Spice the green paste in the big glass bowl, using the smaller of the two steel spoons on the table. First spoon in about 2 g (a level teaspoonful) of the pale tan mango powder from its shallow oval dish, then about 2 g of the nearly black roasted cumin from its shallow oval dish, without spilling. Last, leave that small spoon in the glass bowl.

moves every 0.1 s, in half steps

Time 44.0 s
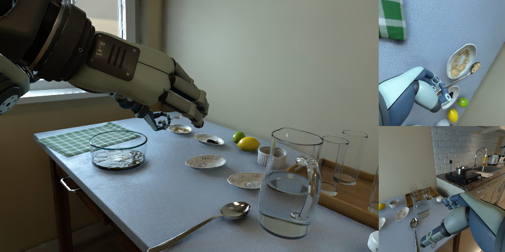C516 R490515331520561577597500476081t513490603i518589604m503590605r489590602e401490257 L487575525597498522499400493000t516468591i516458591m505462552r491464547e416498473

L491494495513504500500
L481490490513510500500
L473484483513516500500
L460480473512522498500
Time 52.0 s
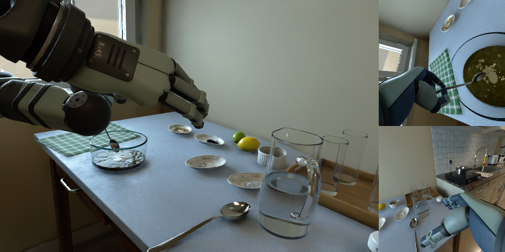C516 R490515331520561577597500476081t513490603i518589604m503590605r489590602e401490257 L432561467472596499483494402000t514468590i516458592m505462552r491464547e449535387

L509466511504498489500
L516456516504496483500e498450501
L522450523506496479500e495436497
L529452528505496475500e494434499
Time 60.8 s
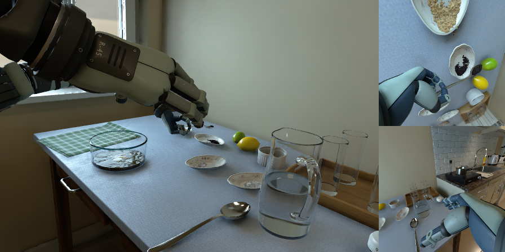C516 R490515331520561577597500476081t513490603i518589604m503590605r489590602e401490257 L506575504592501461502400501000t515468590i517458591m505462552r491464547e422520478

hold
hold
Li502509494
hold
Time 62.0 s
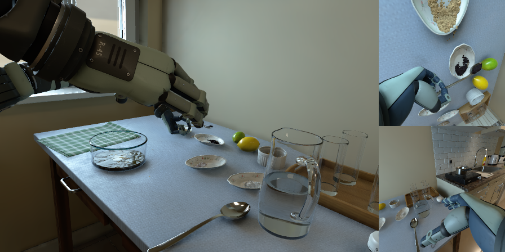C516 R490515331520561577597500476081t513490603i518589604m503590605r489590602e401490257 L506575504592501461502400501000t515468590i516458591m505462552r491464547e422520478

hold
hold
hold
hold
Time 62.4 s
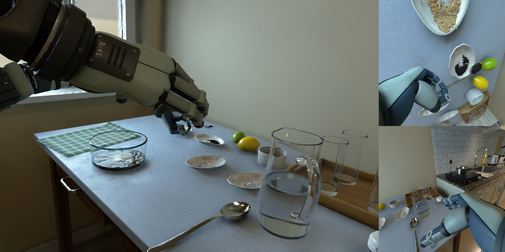C516 R490515331520561577597500476081t513490603i518589604m503590605r489590602e401490257 L506575504592501461502400501000t515468590i516458591m505462552r491464547e422520478

L497496497503500497500
L496496498505500493500
L495494497506502492500
L489490496507504489500
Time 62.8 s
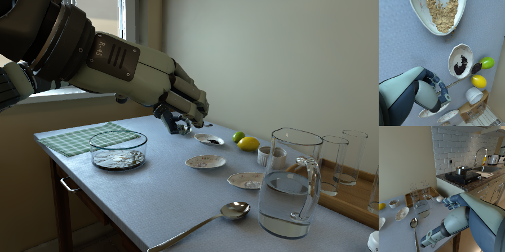C516 R490515331520561577597500476081t513490603i518589604m503590605r489590602e401490257 L505575504592498460497400497000t515468590i516458591m505462552r491464547e422519478

L477484491508506488500
L462480485508510488500
L445474478508514491500
L430472472505518493500e470456504
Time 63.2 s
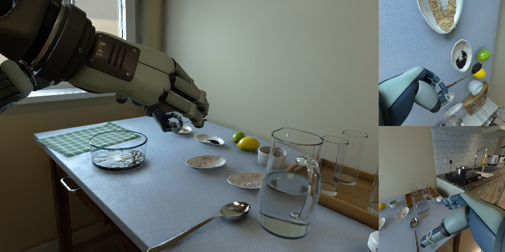C516 R490515331520561577597500476081t513490603i518589604m503590605r489590602e401490257 L496571501588494452489401492000t515468590i516458591m505462552r491464547e420513477

L418470464502520496500e455450508
L410474457500522500500e450448505
L408476451500520500500e449446501
L408478449500520500500e455450496
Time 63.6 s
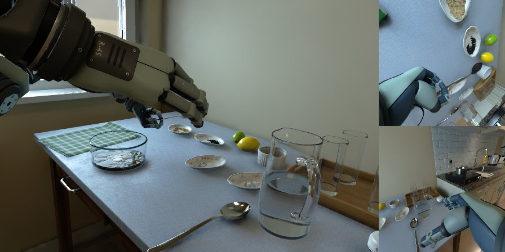C516 R490515331519561577597500476081t513490603i518589604m503590605r489590602e401491257 L477566492580493440487401494000t515468590i516458591m505462552r491464547e410501478

L408482449500520500500e461456493
L408484451500518500500e471462490
L408486451500518500500e473466489
L409490453501520502500e473470489
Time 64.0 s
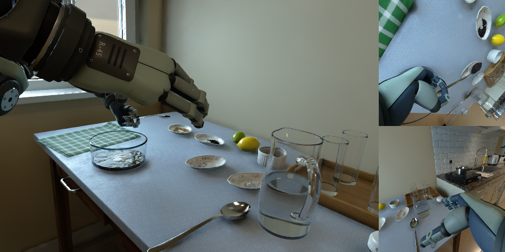C516 R490515331519561577597500476081t513490603i518589604m503590605r489590602e401490257 L457563481571494430487401496000t515468590i516458591m505462552r491464547e403492476

L411492454503520500500e471476493
L410496457501522502500e474480493
L414500459501522504500
L417504462502520509500e494484489
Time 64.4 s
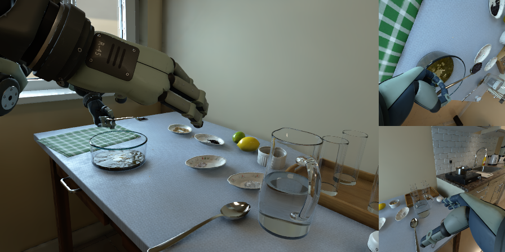C516 R490515331520561577597500476081t513490603i518589604m503590605r489590602e401490257 L440563473562495421488401496000t515468590i516458591m505462552r491464547e398488474

L422508466503518516500e497480484
L429510468504516520500
L443508475504510527500
L458506480508506532500
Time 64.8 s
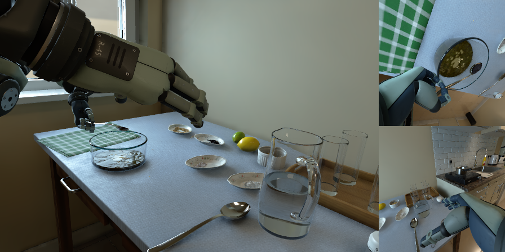C516 R490515331520561577597500476081t513490603i518589604m503590605r489590602e401491257 L425565467553506416502400494000t515468590i516458591m505462552r491464547e400483470

L473504486511506535500
L484500490512506537500
L499496496512506537500
L507492499514508535500
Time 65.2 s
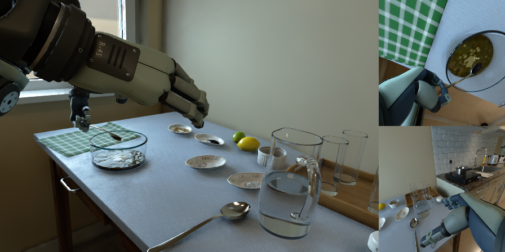C516 R490515331520561577597500475081t513490603i518589604m503590605r489590602e401491257 L422566465544529415531406484000t515468590i516458591m505462552r491464547e411479459

L513490500514510533500
L516488500514510533500
L517488502512512534500
L520488502512512534500
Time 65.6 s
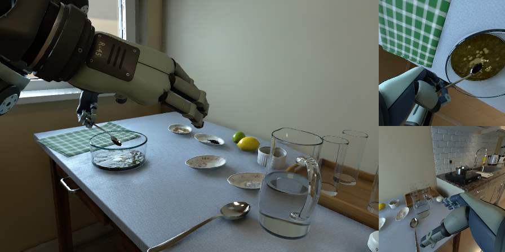C516 R490515331520561577597500475081t513490603i518589604m503590605r489590602e401491257 L425564465527547416551419471000t515468590i516458591m505462552r491464547e421477447

L521490501514512533500
L522492498514514530500
L520492499514518527500
L518492500515520524500
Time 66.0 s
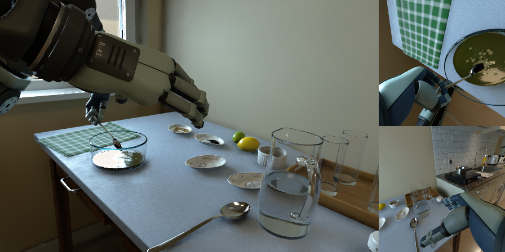C516 R490515331520561577597500475081t513490603i518589604m503590605r489590602e401491257 L429563465506560420563436456000t515468590i516458591m505462552r491464547e428479438

L517494502517524520500
L517494502516528516500
L516494500514530514500
L514496501514532514500
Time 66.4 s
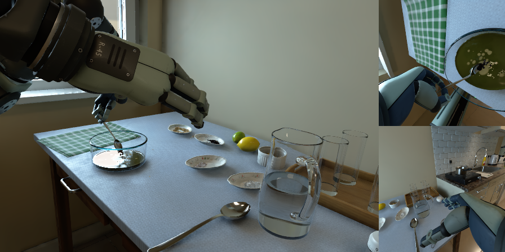C516 R490515331520561577597500475081t513490603i518589604m503590605r489590602e401490257 L433562466482568429559450437000t515468590i516458591m505462552r491464547e436483427

L514496501516532513500e538540440
L516496500516532513500
L514496499515532511500
L512496498513530510500
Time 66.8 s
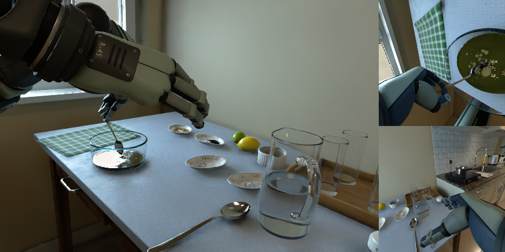C516 R490515331520561577597500475081t513490603i518589604m503590605r489590602e401490257 L436561466460573444546463419000t515468590i516458591m505462552r491464547e443491413

L507496499512526505500
L506498501508520504500
L503498500507514502500t500492496i501507496
L501498502506510501500t500494497i501506497
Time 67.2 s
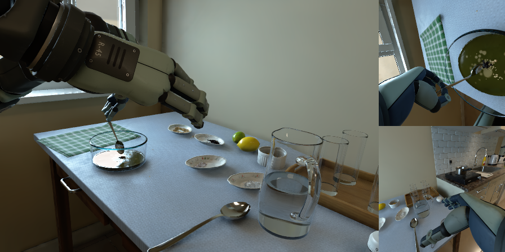C516 R490515331520561577597500476081t513490603i518589604m503590605r489590602e401491257 L437561466451575455535470411000t515468591i517458592m505462552r491464547e445497404

Lt500495497i501505497
L500500500500502500500
hold
hold
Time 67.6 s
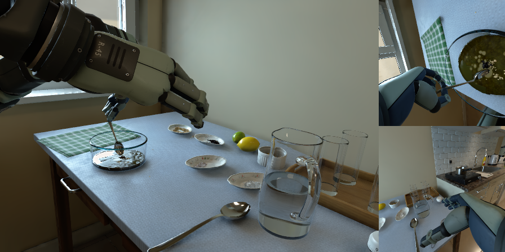C516 R490515331520561577597500476081t513490603i518589604m503590605r489590602e401491257 L437561466450575456534470411000t515468590i518458592m505462552r491464547e445498403

hold
Lt501494497i499506496
hold
L497500503
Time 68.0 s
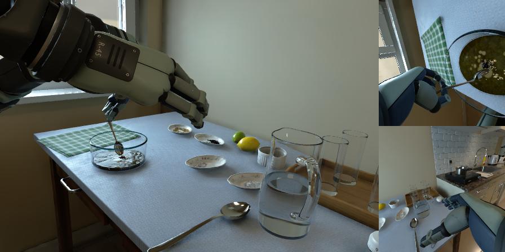C516 R490515331520561577597500476081t513490603i518589604m503590605r489590602e401491257 L437561466450575456534470411000t515468590i518458592m505462552r491464547e445498403

Lt501493497
hold
L497500500t502493496i500507495
hold
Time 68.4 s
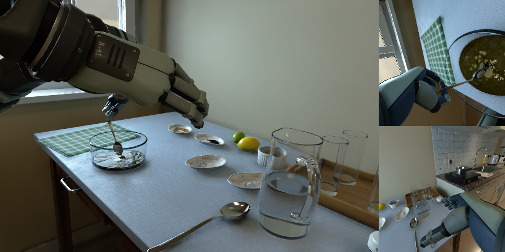C516 R490515331520561577597500476081t513490603i518589604m503590605r489590602e401491257 L437561467450575456534470411000t515468590i516458592m505462552r491464547e445498403

L500494500502500499500
L501484502505500496500t501492496
L504470502508498491500
L508458504514496486500
